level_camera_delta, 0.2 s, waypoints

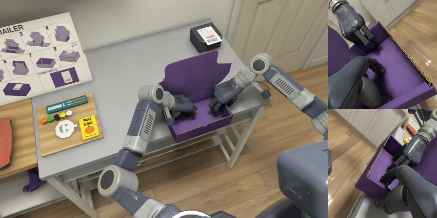R 216 875 586, -2 100 4, -94 -1 -35, 31, tips 15 26 125, 23 71 125, 6 72 125, -10 41 56, -22 40 56. L 55 897 552, 0 100 2, -93 1 -36, 59, tips 14 -11 124, 24 -85 125, 7 -85 126, -10 -41 66, -21 -40 59. Base. Camera 1715, -2 83 56, 100 2 0

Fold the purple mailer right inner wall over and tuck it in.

R503517501496500497510t500493500i500503500m500502501r500499512l501500502 L497514499498500501484t502496500i500501500m500508499r500500499l500500500
